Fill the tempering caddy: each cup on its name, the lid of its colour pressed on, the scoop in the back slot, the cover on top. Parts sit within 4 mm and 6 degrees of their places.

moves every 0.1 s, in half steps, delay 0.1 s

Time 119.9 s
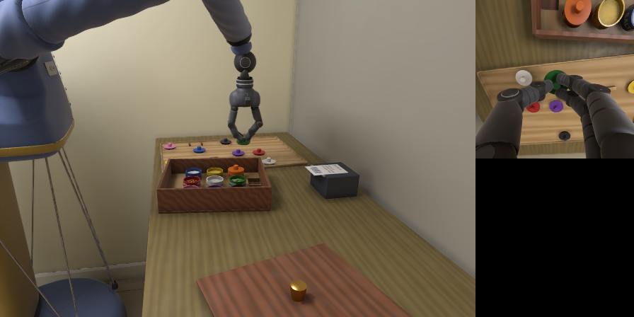C519 R506583551501600501400501495004t500486676i515512677m485512677e477457456

R489494399e478502408
R489494399e474504408
R489494399e470504408
R487496399e468508410
R487500401e466512410
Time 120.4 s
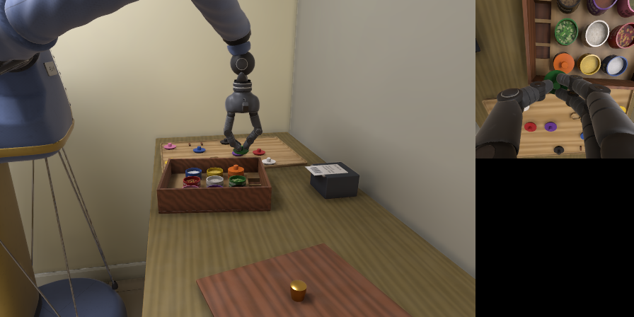C519 R503582525500600501400501495004t500486676i515512677m485512677e469457429

R490504409e467514422
R491510421e472516434
R492516443
R494518464
R495516482
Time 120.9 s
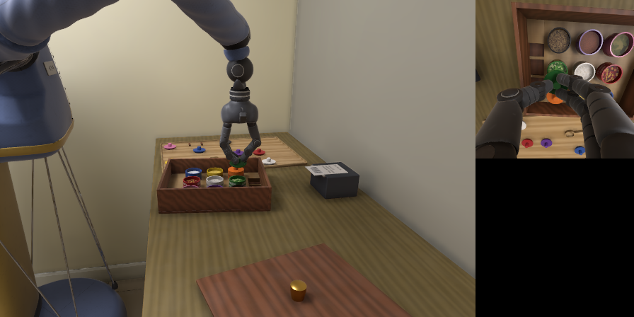C519 R501586501500600501400500495004t500486676i515512677m485512677e460460409

R496508496
R498502502
hold
hold
hold
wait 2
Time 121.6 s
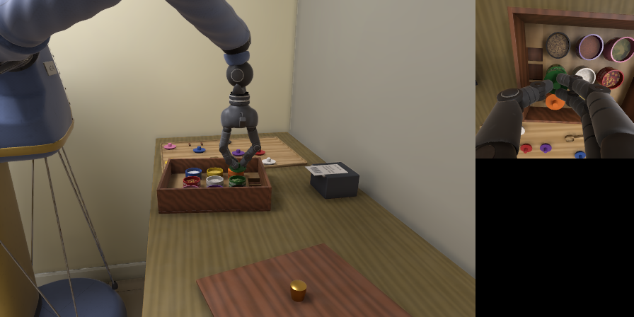C519 R501588499500600500400500495004t500486676i515512677m485512677e460462407

hold
hold
R498496504
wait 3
R496514500
R494530500
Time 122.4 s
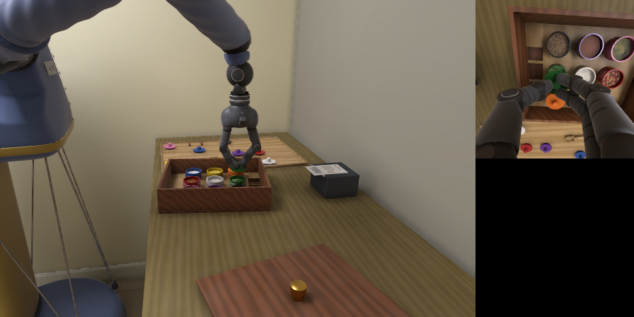C519 R501588500500600500400500495004t500486676i515512677m485512677e460462407

R496536500
R498532502
R496530502e508516507
R496524502
R496526502
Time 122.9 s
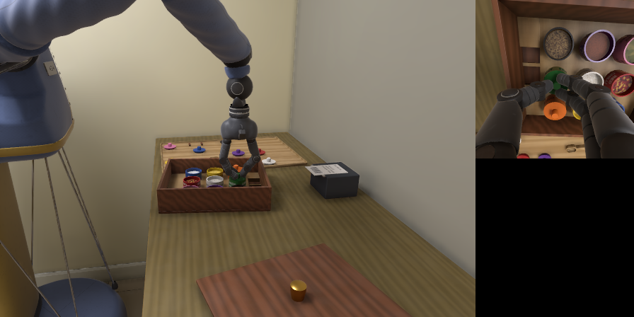C519 R501597500500600500400500495004t500486675i515512677m485512677e462466408

R496534500e508538497
Re506538494
R496532500
R496518500e503526492
R496504500e501522492
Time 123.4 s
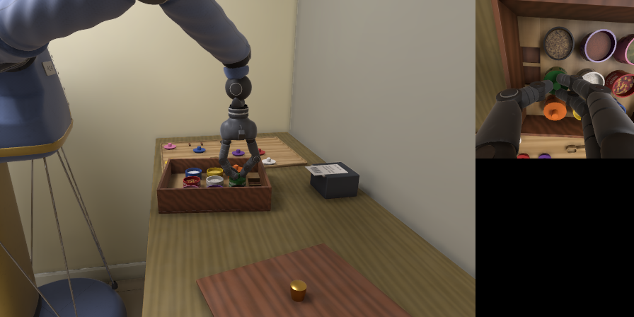C519 R501597500501600500400501495004t500486675i515512676m485512676e463469408

R496500500
hold
hold
Ri500495499m500495499
R496500502t500501499i500499499m500500499
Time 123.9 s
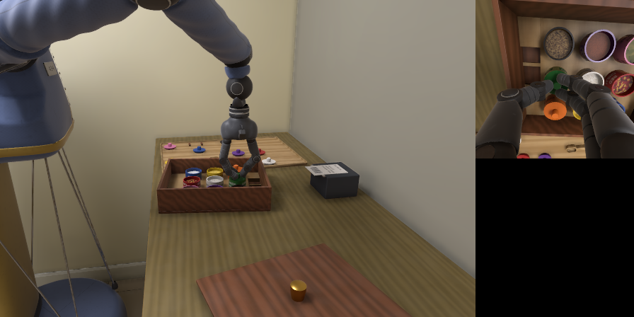C519 R501597500500600500400500495003t500486675i515512677m485512677e462471407

Rt500493500i500507500m500508500
R496498502t500488501i500513501m500513501
R496482502t500487501i500513501m500514501
R496466506t500488501i500512501m500512501
R494454536t500496501i500504501m500504501
R491452572i500501500
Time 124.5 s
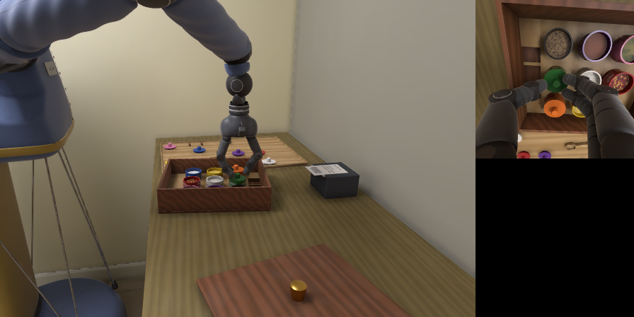C519 R500594500500600500400500495030t500473676i515525678m485526678e462469406

R488466595t500502500i500499500e533476576
R487484605m500499500e538484589
R485496607t500501500i500499500e538494591
R485500607e536500591
R487498607e532502590
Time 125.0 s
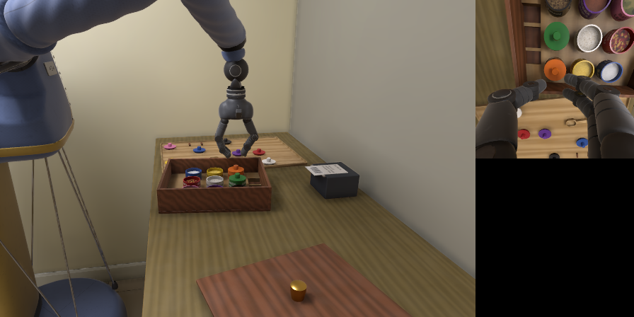C519 R498587525500600500400500495031t500473676i515526678m485526679e471464427

R487500607e528504590
R485502609e526508594
R485500609e522508596
R487502607e518508595
R487502607e514510595
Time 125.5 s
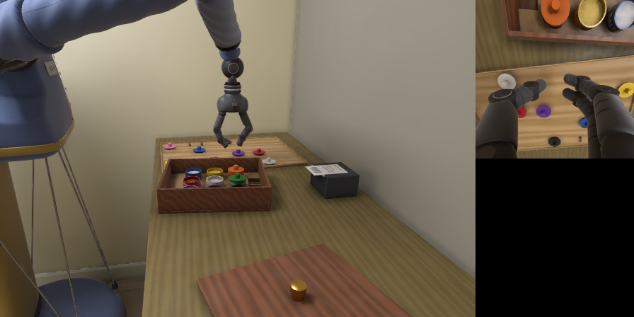C519 R495588555500600500400500495030t500473677i515526678m485526679e478463455

R487500607502498498500e510510597
R485502605
R485502607
R487502607
R487500607e493510604
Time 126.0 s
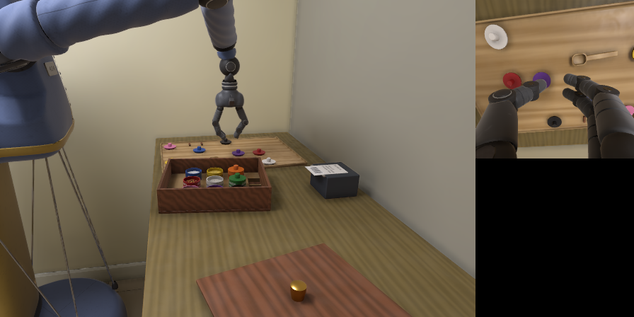C519 R491589585500600500400500494030t500473677i515526678m485526679e481466483

R485500607
R485502607
R487506603
R488510597
R488516583e480524585
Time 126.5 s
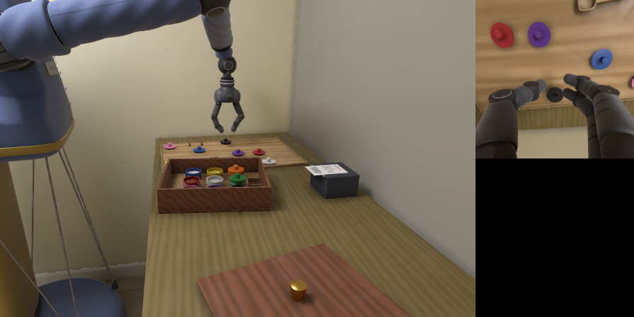C519 R489590614500600500400500494030t500473677i515526678m485526679e477469511

R490522561e484522565
R493522540
R497516520
R498510506
R496504500500500500500
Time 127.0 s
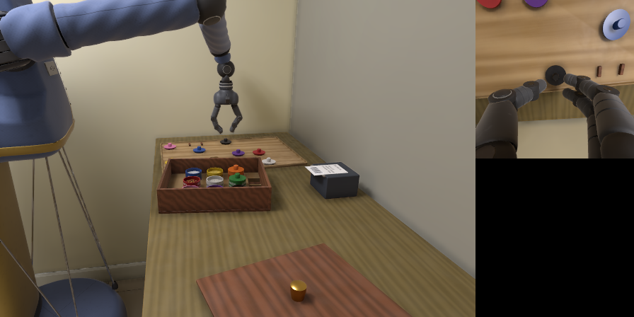C519 R487596629500600500400500494030t500473677i515526678m485526679e474474526

hold
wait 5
R498498500
hold
hold
hold
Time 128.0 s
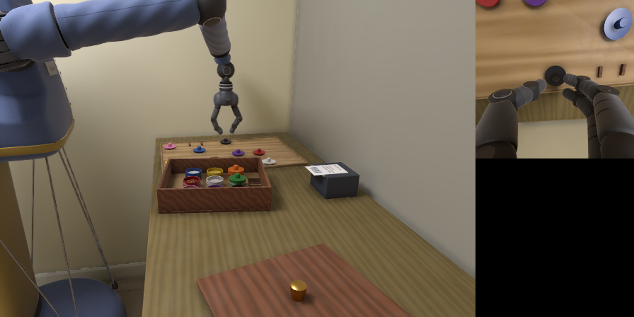C519 R487597629500600500400500494030t500473677i515526678m485526679e474474526

R498510500t500509500i500492500m500490500
R500522498t500512500i500488500m500487500
R500534498t500505500i500496500m500495500
R500538500t500504499i500496499m500496499
R498532502t500503500i500496500m500496499
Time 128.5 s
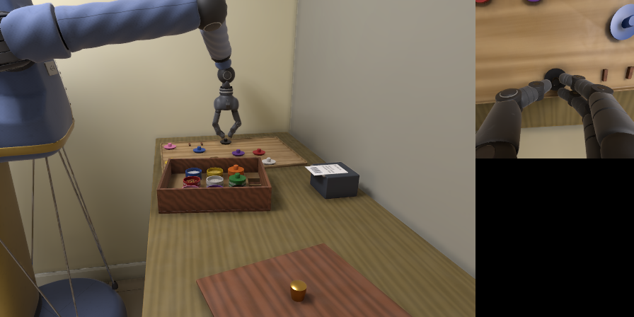C519 R487603628500600500400500494013t500482677i515518678m485517679e474478527

R496522502t500503499i500498499m500496499
R496510500t500504499i500497499m500495499
Rt500507497i500495498m500494498
hold
Rt500506498
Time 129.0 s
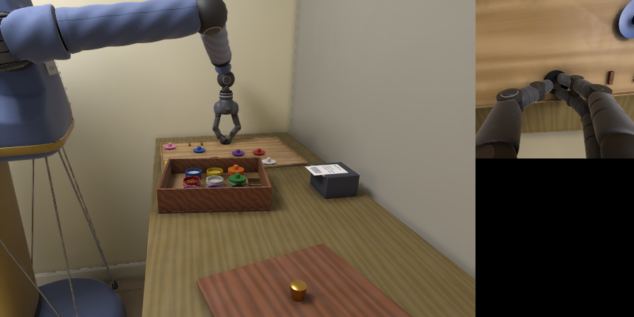C519 R487607629500600500400500494005t500485675i515513677m485513677e475481527

hold
R498502500
R498492500
R496480500
R496462502
R498454502
R498470500
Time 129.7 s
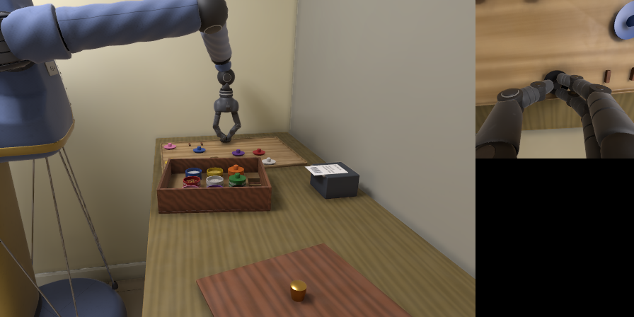C519 R487603629500600500400500494004t500486675i515513677m485513677e475479526

hold
R498498502
hold
hold
hold
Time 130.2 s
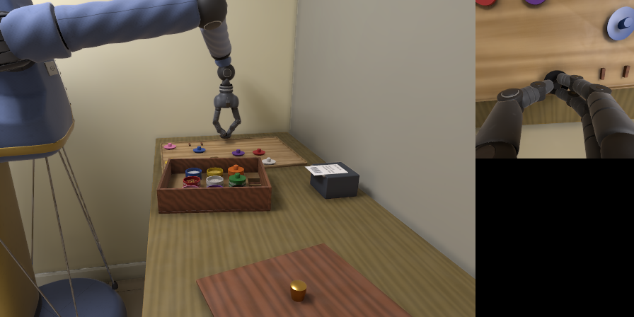C519 R487599629500600500400500494004t500486675i515513677m485513677e474477526

R498482498e498490500
R499464492e499478490
R500448468e504468468
R502442442e512466441
R507450420e515464421
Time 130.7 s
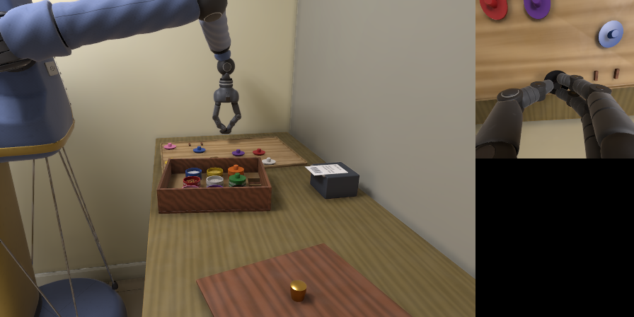C519 R488591623500600500400500494004t500486675i515513677m485513677e475471522

R508468404
R509482398
R509490398
R509494400
R509494400e508494406
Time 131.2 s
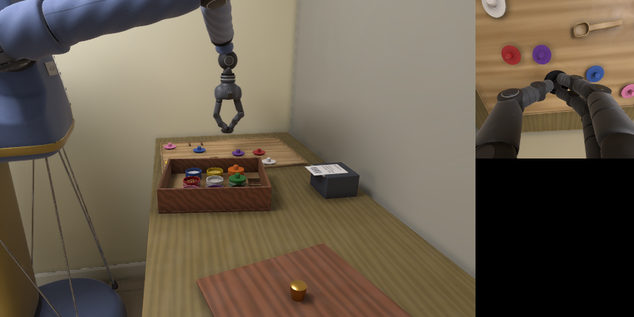C519 R490585597500600501400501494004t500486675i515513677m485513677e479464496

R509494398e504494406
R509494398e500494406
R509496398e496496406
R509494398
R509494398
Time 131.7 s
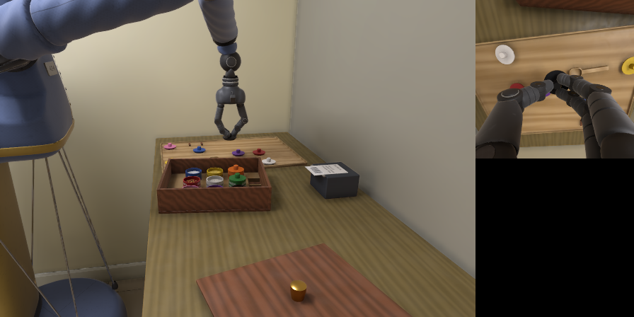C519 R493584571500600501400500494004t500486675i515513677m485513677e479462468

R507496398
R507496398e482500407
R509494398e478498408
R509494398e476502408
R509496398e472506408
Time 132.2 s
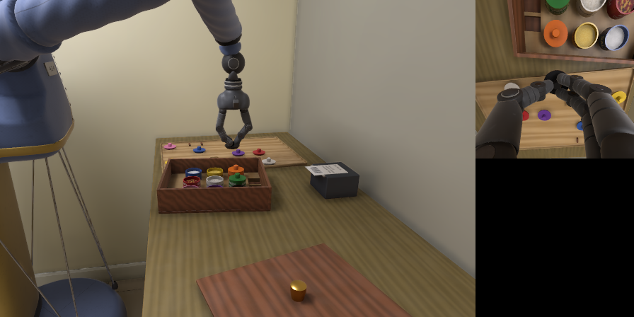C519 R496583539500600501400500494004t500486675i515513677m485513677e474461441

R509494398e470510412
R509494400e466510410
R507494398e462508411
R507496400e461510419
R509496400e459514421
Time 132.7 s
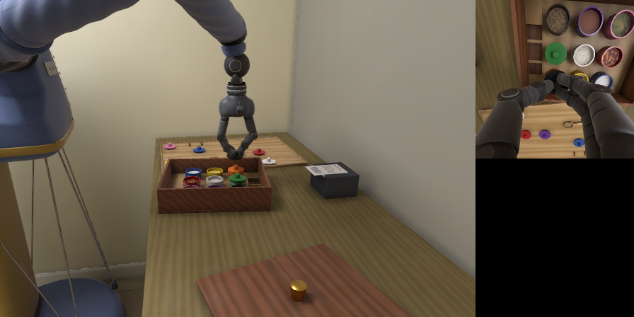C519 R499583510500600501400500494004t500486675i515513677m485513677e465463415

R508500402e457518421
R508504410e460520431
R505510420e466522442
R504516442e477522458
R502518464e487518477
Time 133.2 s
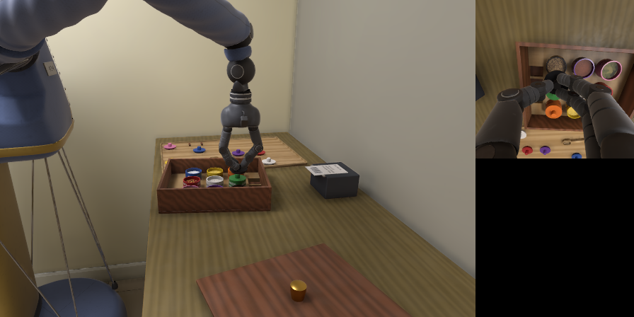C519 R501585485500600501400500494004t500486675i515513677m485513677e453467394

R499514484
R498508496
hold
hold
hold
hold
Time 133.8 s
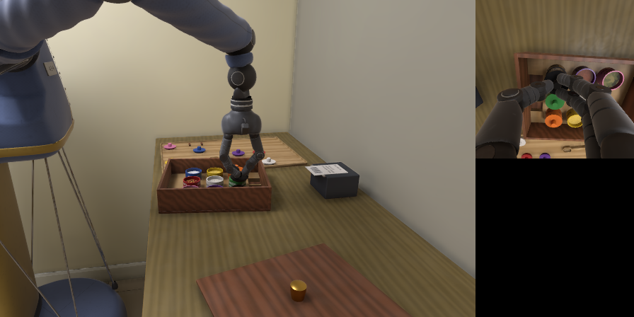C519 R502588481500600500400500494004t500486675i515513677m485513677e451469391

hold
hold
hold
R498496504
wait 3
R498514502
R498530502
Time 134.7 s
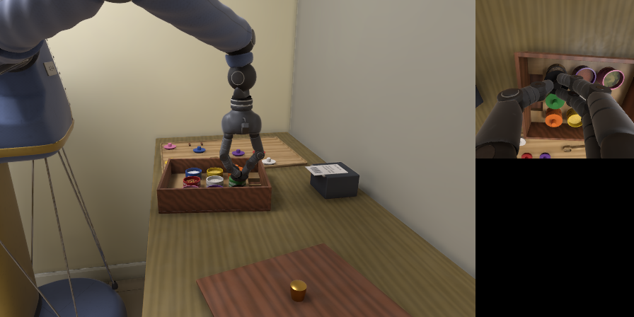C519 R502588482500600500400500494004t500486675i515513677m485513677e451469392

R498538502
R498536502
R498530502
R498524502
R496528502e506514502
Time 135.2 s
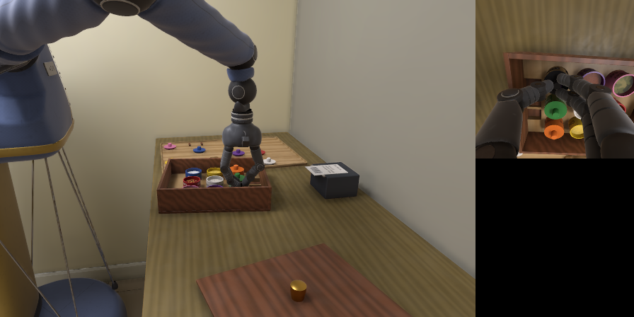C519 R502597482500600500400500494004t500486675i515513677m485513677e454474393

R496536500e508514507
R496538500
R496534500
R496520500
R496506500
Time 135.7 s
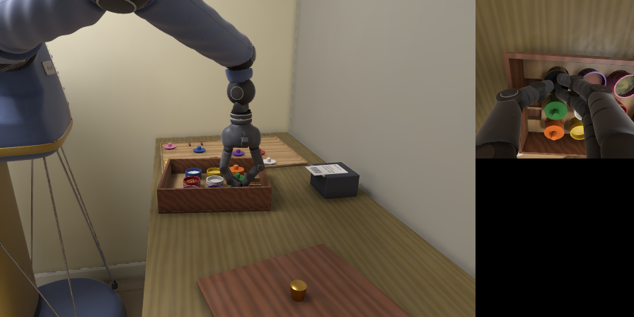C519 R502597482501600500400501494004t500486674i515513676m485513676e454474393

R496504500
hold
hold
R496504502t500503499i500498499m500496499
R496502502t500496500i500504500m500503500
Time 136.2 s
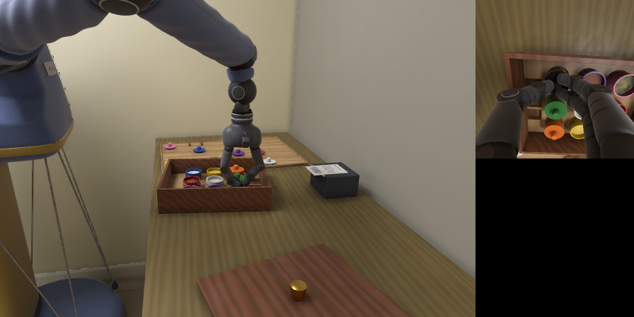C519 R502597482500600500400500494004t500487675i515513677m485513677e454474393

Rt500489501i500510501m500510501
R496500502t500486502i500512502m500512502
R496486502t500486502i500512502m500513502
R492470505t500489502i500510502m500511502
R476452524t500497501i500504501m500505501
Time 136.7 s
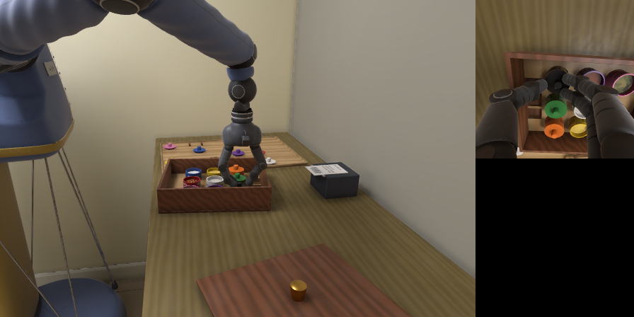C519 R502596482500600500400500494029t500473676i515525678m485524678e453473393

R459444547t500501500i500499500m500501500e505470516
R443458566i500498500m500498500e516472531
R435478578e525482544
R430492582e529490548
R430498582e533494552
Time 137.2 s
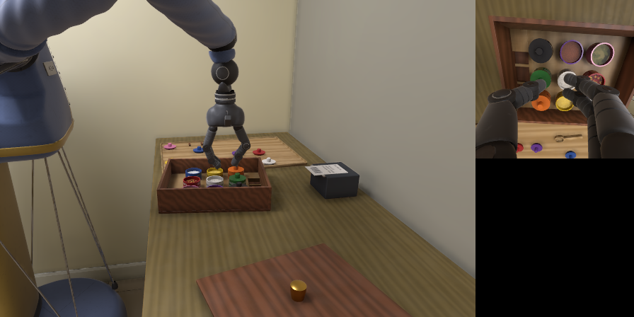C519 R489586498501600500400501494031t500472677i515526678m485526678e456466399

R430502582e534494558
R430502584e536494567
R428502583e536500569
R428502583e533496570
R430502582e533498578
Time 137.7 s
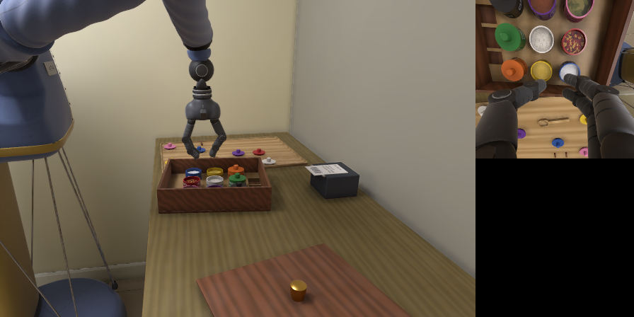C519 R470587521501600500400501494030t500473677i515526678m485526678e467463418

R430502582e531496582
R428502581e528498586
R430502582e526500592
R432504582e524502596
R433510578e522510596
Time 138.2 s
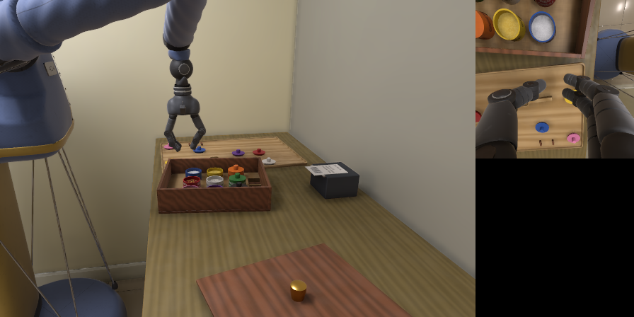C519 R451588543501600500400501495030t500473677i515526678m485526678e475461445

R437516572e518516589
R446522563e515520579
R461526544
R476526526502500500500
R487520513
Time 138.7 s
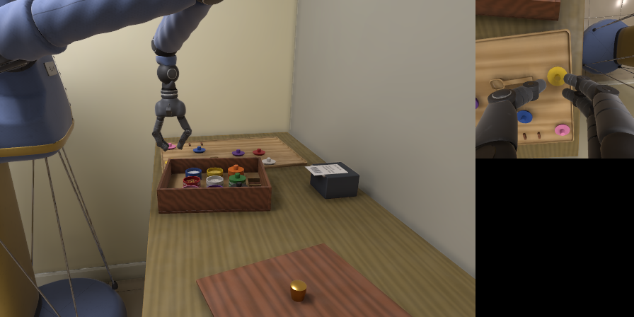C519 R438595559500600499400500495030t500473677i515526678m485526678e480464471

R494510504
R498502502
hold
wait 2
R498498500
hold
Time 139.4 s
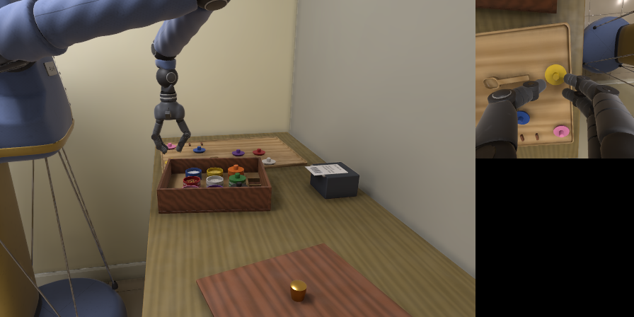C519 R437597561500600500400500495030t500473677i515526678m485526678e481467473

hold
hold
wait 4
R498510498t500508500i500491500m500491500
R498522496t500512500i500487500m500487500
R498534498t500511500m500492499
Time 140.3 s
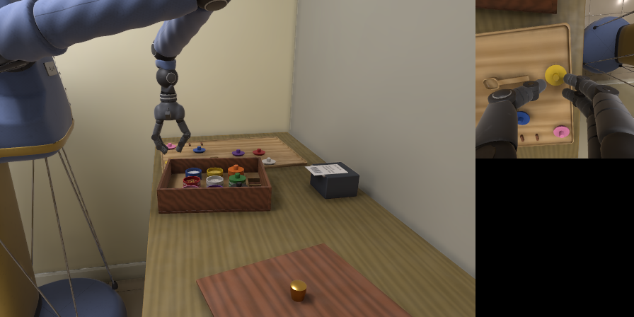C519 R437598560500600500400500494027t500474677i515524679m485524679e481467473

R496540498t500503499i500496499m500496499
R498532500t500502500i500498500m500497500
R498520502t500502499i500498499m500498499e504516500
R498510502t500505499i500495499m500496499e502508498
Rt500508497i500493498m500494498e502506494
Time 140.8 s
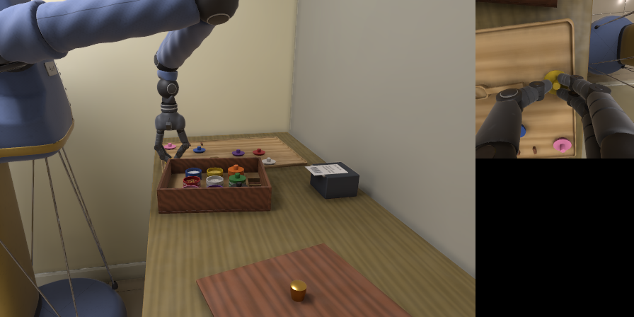C519 R437607559500600500400500495008t500484676i515514678m485514678e483474474

hold
Rt500506498i500496499
hold
R496502500
R496492500
R496480502
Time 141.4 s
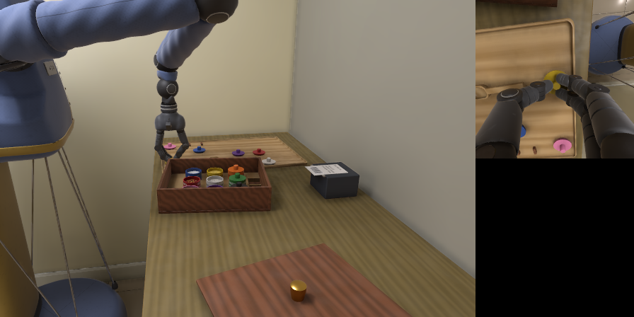C519 R437607559500600500400500495004t500486676i515511677m485512677e483474475

R498464502t500506498i500495498
R498456502
R496470502
R498488500
hold
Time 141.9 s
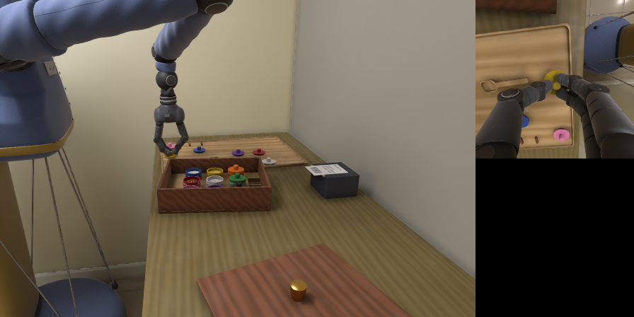C519 R437599560500600501400500495003t500486676i515511677m485512677e482469473

hold
R498484500
R502468496
R517452483e487462457
R534440466
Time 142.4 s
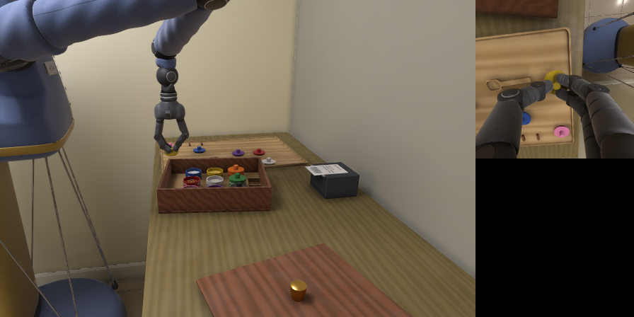C519 R438595558500600500400500494003t500486676i515511677m485512677e481466471

R551446451
R562462442
R568476436
R568486434e478498406
R568490434
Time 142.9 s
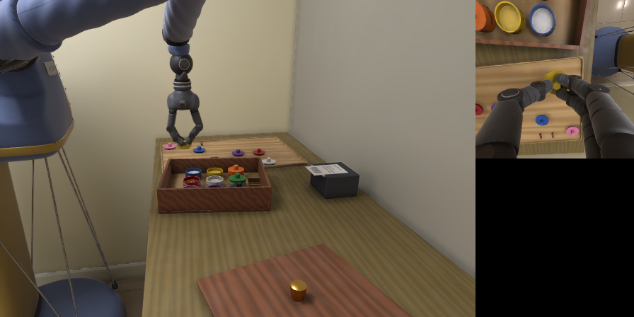C519 R454584543500600501400500494003t500486676i515511677m485512677e475459447

R568490436
R566494434
R566498434e475510430
R560504440e478510442
R551508451e483514453
